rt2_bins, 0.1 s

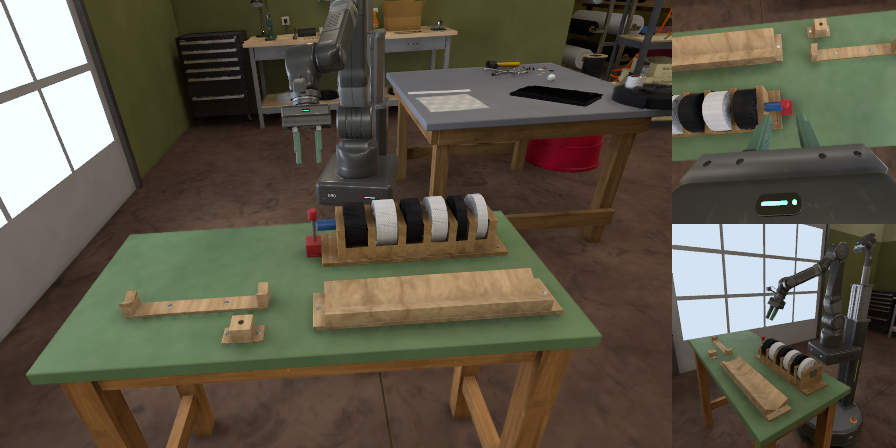R 508 -34 233, 48 11 -87, 25 -97 1, 35. Base. Camera 1356 231 580, -83 -21 -51, -21 98 -5

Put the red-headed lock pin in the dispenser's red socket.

1 128 128 128 128 128 128 174 128 128 128
